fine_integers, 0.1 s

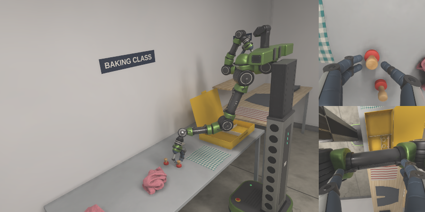R 265 -213 734, 0 0 -100, 100 0 0, 126, tips 0 -75 146, 12 74 147, -12 74 147. L 406 635 52, 0 -1 -100, 1 100 -1, 41, tips 0 29 145, 12 -29 146, -12 -29 146. Base. Camera -645 1680 1040, 72 -62 -32, -68 -73 -10
26451,-21320,73418,-22207,-22207,29,12610,0,-7484,14559,1152,7361,14675,-1152,7361,14675,40558,63550,5224,103,31409,-88,4128,0,2917,14466,1152,-2926,14589,-1152,-2916,14581,0,0,0

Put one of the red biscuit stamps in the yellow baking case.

26458,-21311,73418,-22196,-22197,8,12610,0,-7483,14560,1152,7360,14675,-1152,7360,14675,40502,63547,4931,99,31404,-76,4328,0,3094,14595,1151,-2993,14632,-1152,-3005,14626,4,-22,-2
